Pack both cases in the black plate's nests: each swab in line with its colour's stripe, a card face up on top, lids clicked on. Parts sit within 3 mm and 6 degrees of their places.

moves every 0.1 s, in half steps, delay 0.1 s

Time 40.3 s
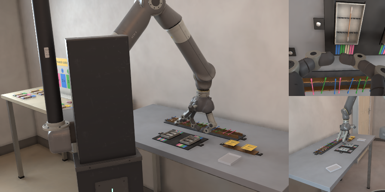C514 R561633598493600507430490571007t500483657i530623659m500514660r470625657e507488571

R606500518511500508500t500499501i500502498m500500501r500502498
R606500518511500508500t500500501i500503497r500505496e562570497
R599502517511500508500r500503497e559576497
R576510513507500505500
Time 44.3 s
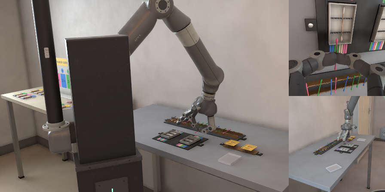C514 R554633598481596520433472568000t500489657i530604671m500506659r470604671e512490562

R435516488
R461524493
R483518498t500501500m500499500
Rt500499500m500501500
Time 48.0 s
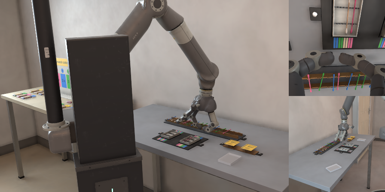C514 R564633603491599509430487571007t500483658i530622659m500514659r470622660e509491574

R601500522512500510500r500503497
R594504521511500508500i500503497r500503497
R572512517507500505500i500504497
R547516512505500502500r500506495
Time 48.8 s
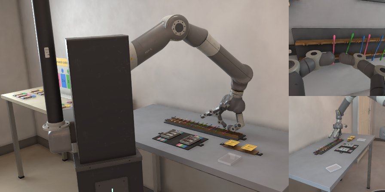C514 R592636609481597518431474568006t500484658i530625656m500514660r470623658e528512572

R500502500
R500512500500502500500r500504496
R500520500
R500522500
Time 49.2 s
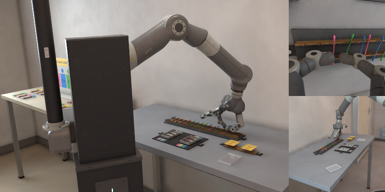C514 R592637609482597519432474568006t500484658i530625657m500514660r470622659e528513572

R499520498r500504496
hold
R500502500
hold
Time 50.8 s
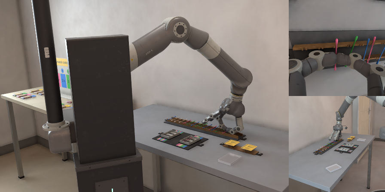C514 R592639609482597519432474568000t500489657i530612667m500506659r470613666e529514572

R463466490t500502499m500497499r500493505
R438478485501500502500i500497502
R418488481i500497502
R407496481r500499500
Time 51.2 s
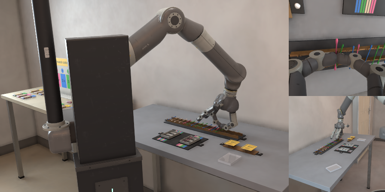C514 R582634607482596519432474568000t500489657i530608670m500506659r470607671e524505570

R401498479501500502500
R400500477502500504500r500499500
R402500476r500498501e460456487
R406502479e461462491
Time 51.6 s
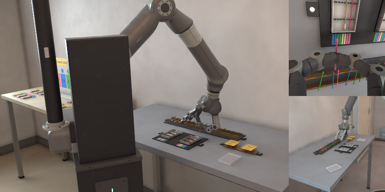C514 R560633602481596520432472568000t500489657i530606671m500506659r470605671e515493566

R411504480502500504500e467470488
R427512481e481482489
R453522488e497496495
R475520495t500501499m500498499e506504499
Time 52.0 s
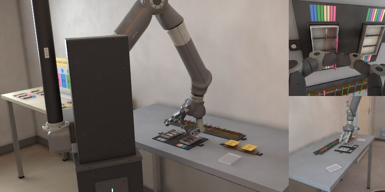C514 R542635598480596521433471568000t500489657i530606671m500506659r470604672e507486563

R490510498t500501500m500499500e504504500
Rt500498500m500502500e503502501
Rt500497500m500503500
Rt500495500m500505500
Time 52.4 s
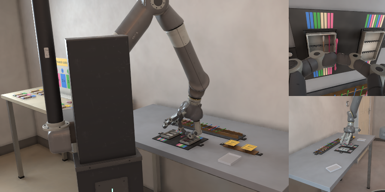C514 R540637597480596521433471568000t500489657i530606671m500507659r470604672e508486563

Rt500492500i500508495m500509500r500509495
Rt500494500i500513491r500514491
Rt500496501i500512491r500515489
Ri500508493m500503501r500511492
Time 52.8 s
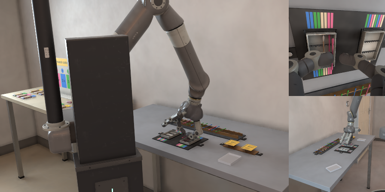C514 R540637597480596521433471568010t500482657i530615665m500515659r470614666e508486563

Ri500507494r500507494
Ri500506495r500505496
hold
hold
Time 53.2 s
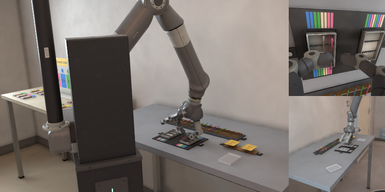C514 R540637597480596521433471568013t500481658i530624658m500517660r470624657e508486563

R496504502495500494500
R494506505487500489500
R494504505484500486500
R497504504486500485500
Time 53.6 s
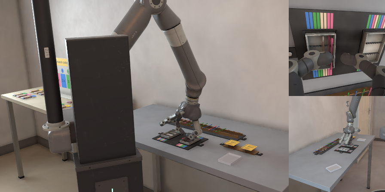C514 R540638598485598515431479570013t500481658i530624657m500517660r470625657e506485566

R498504501486500485500
R498502501486500487500
R499502503487500489500
R497502499488500490500
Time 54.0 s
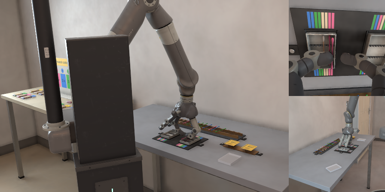C514 R540639598495600505430493571013t500481658i530624657m500517660r470625657e499484575

hold
hold
hold
R511482503
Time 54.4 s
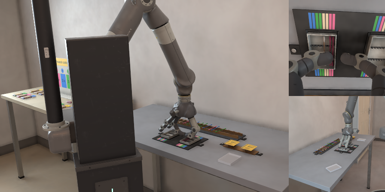C514 R540639598499600501430498571013t500481658i530624657m500517660r470625657e496484579

R525466510503498501500t500503500m500497500
R549470517507498505500t500502499i500499501m500497499r500499501
R576486526509500509500t500503500i500500499m500497500r500500499
R591496532508500512500t500502499i500499500m500497498r500499500
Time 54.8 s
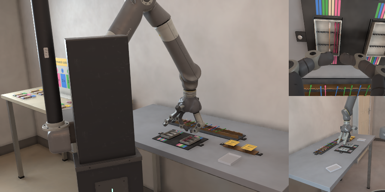C514 R548634601496600505429494571009t500482658i530624657m500515660r470624657e496483577

R593498533510500511500t500501500i500501499m500499500r500501499
R593498533511500508500r500503497
R593500533511500508500m500501501r500503497
R591502532512500510500r500505496
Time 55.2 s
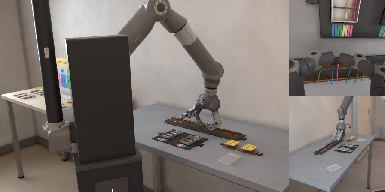C514 R568633609488599511430484570007t500483658i530625657m500514660r470621660e510493576

R584504529511500508500
R565510521507500505500r500505496
R540516513505500502500r500504497
R518512509504500500500r500502498
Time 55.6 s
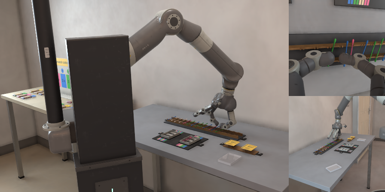C514 R584635614482597517431475568007t500483658i530625657m500514660r470624658e523507575

hold
hold
Rr500502498
R500500500500502500500
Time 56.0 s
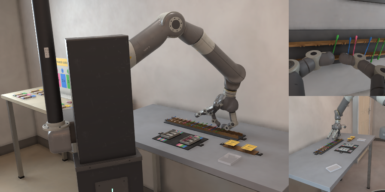C514 R586636615482597518431474568007t500483658i530625657m500514660r470623659e525509575

R502506499500516500500
R502514499500526500500
R500522500500520500500
R500524500
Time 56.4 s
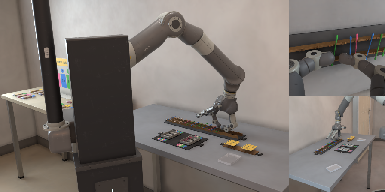C514 R586638615484597521440474576007t500483658i530625657m500514660r470623659e525509575

R500516500500502500500
hold
hold
Rt500504500m500496500r500502498
Rt500505500m500495500
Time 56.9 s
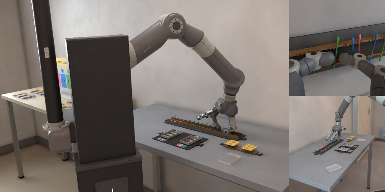C514 R586641615484597521442474577007t500484658i530625657m500514660r470623659e525511576

Rm500495500
Rt500504500m500495500
Rt500504500
Rt500500499i500498501m500498498r500502498
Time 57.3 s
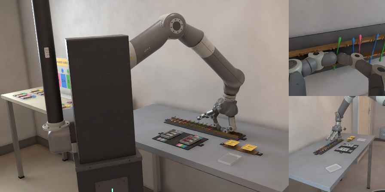C514 R586641615484597521442474577000t500488658i530625657m500509660r470622659e525511575

Rt500501499i500493506m500496497r500498501
Rt500501498i500493506r500495504
Rt500503498i500492506m500496498r500495504
R499498498t500503499i500492506m500496499r500498502e495498507
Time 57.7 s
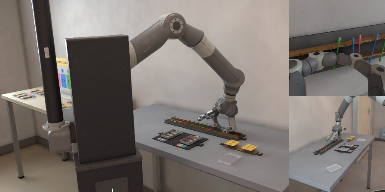C514 R586641615484597521442474577000t500488657i530619662m500507659r470615665e525511575

R499482498i500492506r500499500
R495466498i500492505
R472462485500498500500i500492505r500499501
R446472469500496500500m500498499r500494504
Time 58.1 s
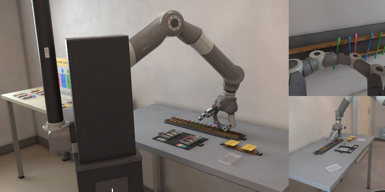C514 R585636614484597521442474577000t500490657i530608669m500506660r470613666e523508576

R424486458501492502500i500499500r500496503
R412494451502490504500i500502499r500502498
R407498447502492504500i500504498r500509493
R406500445501492502500
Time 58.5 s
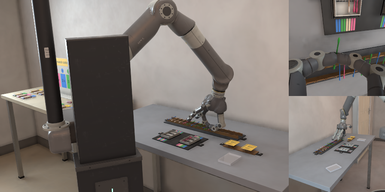C514 R568633604483596521438473573000t500490657i530607670m500506660r470607671e516496570

R410504447501490502500i500499500m500497499r500507495
R417508453502492504500t500502499i500496502r500505497
R440516466501494502500i500495503m500497498r500503498
R462522479499496503500i500498502m500497499r500501499
